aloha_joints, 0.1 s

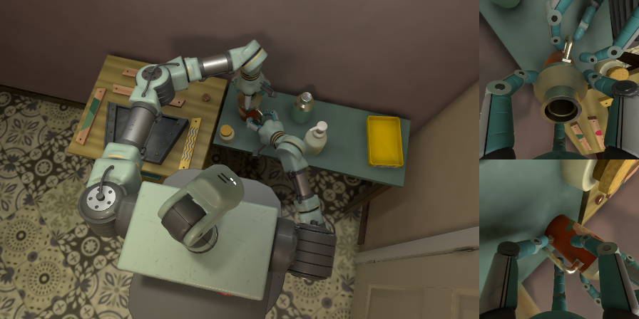R joints 8 14 -25 111 46 -70 12, 501 -39 62, 60 52 -60, 50 34 80, 41, tips 0 -29 147, 25 15 146, -25 14 146. L joints 75 8 -86 69 -137 104 -147, 557 4 126, 0 0 -100, -100 -6 0, 77, tips 0 50 146, 39 -22 146, -40 -22 146. Torso joints 351. Base. Camera -32 -98 1238, 30 8 -95, 20 -98 -1
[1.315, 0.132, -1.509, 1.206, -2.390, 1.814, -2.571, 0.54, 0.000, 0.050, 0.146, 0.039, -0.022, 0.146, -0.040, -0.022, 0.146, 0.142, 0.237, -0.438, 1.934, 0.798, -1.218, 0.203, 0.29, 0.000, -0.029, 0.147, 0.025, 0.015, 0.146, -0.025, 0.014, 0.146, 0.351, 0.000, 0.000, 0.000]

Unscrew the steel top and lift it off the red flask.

[1.316, 0.133, -1.509, 1.209, -2.390, 1.816, -2.569, 0.44, 0.000, 0.018, 0.139, -0.001, 0.001, 0.127, 0.001, -0.001, 0.128, 0.150, 0.229, -0.441, 1.923, 0.794, -1.217, 0.203, 0.13, 0.000, -0.017, 0.147, 0.015, 0.008, 0.146, -0.014, 0.008, 0.146, 0.351, 0.000, 0.000, 0.000]
